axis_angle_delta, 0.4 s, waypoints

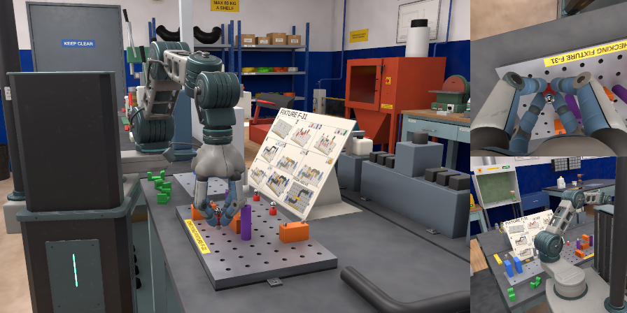R -333 -341 102, 1 1 -100, 72 -70 0, 14, tips 0 -16 156, 17 0 156, 0 16 156, -16 0 156. Base. Camera -1099 -313 401, 97 -8 -22, -9 -100 -1

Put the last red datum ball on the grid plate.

position: -7.6 -1.5 -2.9; rotation: -0.18 0.33 -0.93 2.5; gripper: 0.0; thumb: 0.0 1.2 -0.7; index: -2.0 0.0 -1.2; middle: 0.2 -2.1 -1.2; ring: 1.8 0.0 -1.0
base: 0.0 0.0 0.0
